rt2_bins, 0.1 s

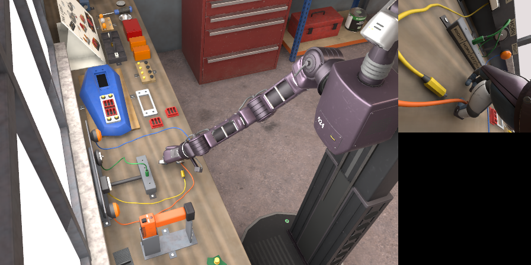R 499 -306 841, -9 -36 -93, 97 -23 0, 19, tips 13 17 91, 14 61 92, 5 37 62, -8 34 56, -18 33 50. Base. Camera 728 550 2039, -24 -61 -75, -94 33 3

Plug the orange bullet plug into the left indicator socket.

0 128 128 128 128 128 128 193 128 128 128 128 128 128 128 128 128 128 128 128 128 128 128 128 128 128
